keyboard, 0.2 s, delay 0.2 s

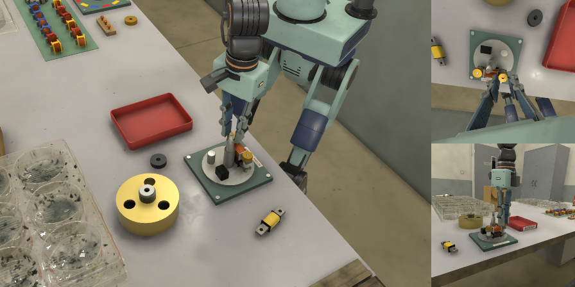R 75 665 705, -1 100 1, -82 -1 58, 22. Base. Camera 755, 4 71 70, 100 -5 0

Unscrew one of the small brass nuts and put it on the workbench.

> q2 x9
